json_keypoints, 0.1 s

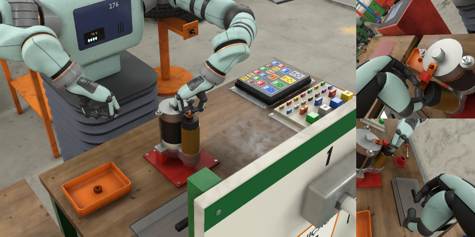R 447 -219 252, 0 0 -100, 76 65 0, 6, tips 14 26 91, 15 52 91, 5 37 62. L 488 -4 186, 0 0 -100, 39 92 0, 0, tips 15 -29 90, 16 -48 92, 5 -36 55. Base. Camera 1133 -520 795, -64 48 -60, 62 79 -3
{"right": {"points": [446.7, -219.0, 372.0, 436.8, -227.0, 252.0, 456.6, -210.3, 252.0], "thumb": [14.3, 26.0, 90.8], "index": [15.1, 52.4, 91.4], "middle": [5.4, 36.7, 62.0]}, "left": {"points": [488.4, -3.9, 306.1, 492.2, 5.7, 186.1, 484.4, -12.7, 186.1], "thumb": [14.7, -29.2, 90.4], "index": [16.0, -47.5, 91.8], "middle": [5.2, -36.2, 55.2]}, "base": [0.0, 0.0, 0.000]}

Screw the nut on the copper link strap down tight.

{"right": {"points": [446.4, -218.7, 372.1, 436.4, -226.8, 252.1, 456.4, -209.9, 252.2], "thumb": [13.9, 26.2, 90.9], "index": [15.4, 52.2, 91.9], "middle": [5.4, 36.8, 61.3]}, "left": {"points": [488.4, -3.8, 305.6, 493.3, 4.5, 185.5, 482.6, -12.4, 185.6], "thumb": [14.7, -29.7, 89.9], "index": [15.3, -47.0, 91.3], "middle": [5.2, -36.2, 56.3]}, "base": [0.0, 0.1, 0.000]}
